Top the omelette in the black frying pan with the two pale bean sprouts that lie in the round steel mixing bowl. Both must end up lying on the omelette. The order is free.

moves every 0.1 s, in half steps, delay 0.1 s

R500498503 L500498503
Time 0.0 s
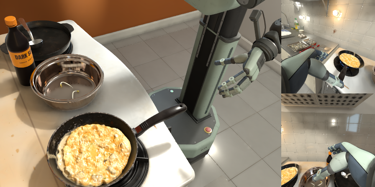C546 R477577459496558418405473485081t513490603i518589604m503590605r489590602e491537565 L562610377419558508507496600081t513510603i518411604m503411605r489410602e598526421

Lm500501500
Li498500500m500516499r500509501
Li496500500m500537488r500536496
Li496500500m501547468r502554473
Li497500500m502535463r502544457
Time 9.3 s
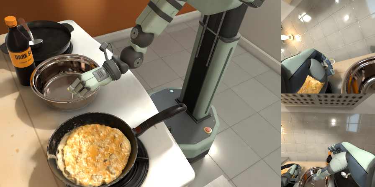C546 R477577460496558418405473485081t513490603i518589604m503590605r489590602e492537565 L465641378435575488542549576000t515469590i516456591m505464557r492465551e543561425

L540496406511502481500
L537502409513502475500
L534510417515502472500
L527514431516502470500
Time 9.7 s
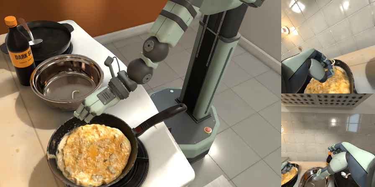C546 R477577460496558418405473485081t513490603i518589604m503590605r489590602e492537565 L474642358450586497551533580000t515469590i516456591m505464557r492465551e548563417

L519518445516502470500
L513526460516502470500
L510534472516502470500
L509548480514502473500
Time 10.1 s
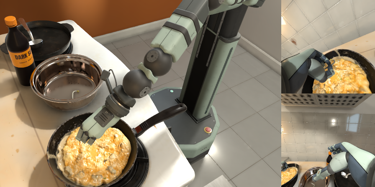C546 R477577460496558418405473485081t513490603i518589604m503590605r489590602e492537565 L477649348471595509557509581000t515469590i516456591m505464557r492465551e550574411

L509556484511500481500
L506550492
L504532498
L504514505500500500500
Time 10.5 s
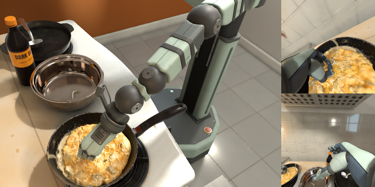C546 R477577459496558418405473485081t513490603i518589604m503590605r489590602e492537565 L478660345480597514558500581000t515469590i516456591m505464557r492465551e552591408

hold
hold
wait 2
L502496504
L502494504t500499500i500501500
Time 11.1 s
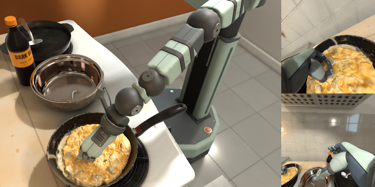C546 R477577459496558418405473485081t513490603i518589604m503590605r489590602e492537565 L478660346480597515558500581000t515469590i516456591m505464557r492465551e552592408

Lt500501500i500499500
L504490505497502500500
L501476508494506505500
L498462516490510510500t500504500i499494500m500500502r500501502
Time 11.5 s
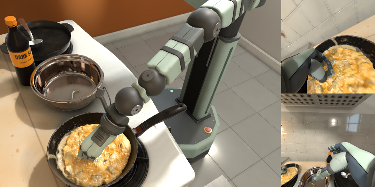C546 R477577459496558418405473485081t513490603i518589604m503590605r489590602e492537565 L478659346480597513559501581000t515470590i516455591m505464557r492465551e551588408

L498452523487514515500t500508500i499491500m500501503r500501503
L496450529485518518500t500506500i499492500r500501503
L495454535481520521500t500503500m500500502r500500503
L490460542478520521500m500499502r500500502
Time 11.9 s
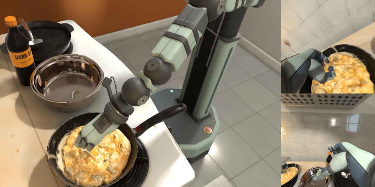C546 R477577460496558418405473485081t513490603i518589604m503590605r489590602e492537565 L477649350469595506567517572008t514476590i515447591m505465560r492466554e550572411

L485464553477520518500m500499502
L480468567477522516500e479468537
L474478579479522509500
L467488592482524502500
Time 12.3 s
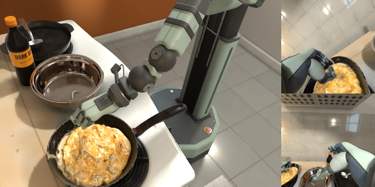C546 R477577459496558418405473485081t513490603i518589604m503590605r489590602e492537565 L472642362457590496574538556009t514476590i515446591m505464562r492466555e546563419

L463496598487526494500
L464504597492524487500
L466512586498522479500
L468516580504524473500
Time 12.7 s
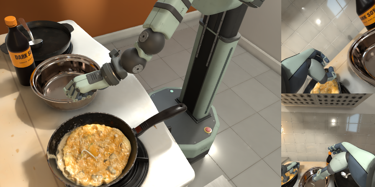C546 R477577460496558418405473485081t513490603i518589604m503590605r489590602e492537565 L464642383462592496585537538009t514476590i515446591m505464562r492466555e540560430

L472520571507522473500
L473522562508520471500
L475526556510520472500
L479528551510518475500
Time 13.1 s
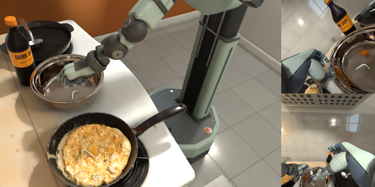C546 R477577460496558418405473485081t513490603i518589604m503590605r489590602e492537565 L458647398483598505596515524009t514476590i515446591m505464562r492466555e537565433

L484526543509516480500
L487522535508514486500
L493512520503508492500
hold
